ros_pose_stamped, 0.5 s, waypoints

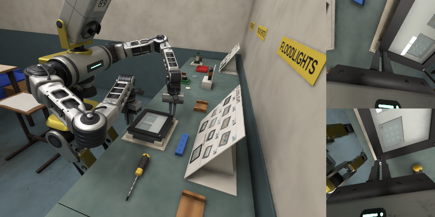R 286 -48 91, -1 0 -100, 99 -13 -1, 8. L 451 142 71, 0 0 -100, -99 -13 0, 8. Base. Camera 613 -647 566, -23 83 -50, 96 28 4
right_pose: {position: {x: 0.2860, y: -0.0482, z: 0.0910}, orientation: {x: -0.751, y: -0.661, z: 0.003, w: 0.001}}
right_gripper: {position: 0.0080}
left_pose: {position: {x: 0.4507, y: 0.1422, z: 0.0715}, orientation: {x: -0.750, y: 0.661, z: -0.001, w: 0.000}}
left_gripper: {position: 0.0079}
base: {forward: 0.0000, left: 0.0000, turn_left: 0.000}

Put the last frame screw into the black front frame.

right_pose: {position: {x: 0.2854, y: -0.0475, z: 0.0842}, orientation: {x: -0.751, y: -0.660, z: -0.001, w: 0.000}}
right_gripper: {position: 0.0000}
left_pose: {position: {x: 0.4504, y: 0.1422, z: 0.0712}, orientation: {x: -0.750, y: 0.662, z: 0.000, w: 0.000}}
left_gripper: {position: 0.0000}
base: {forward: -0.0001, left: 0.0000, turn_left: 0.000}
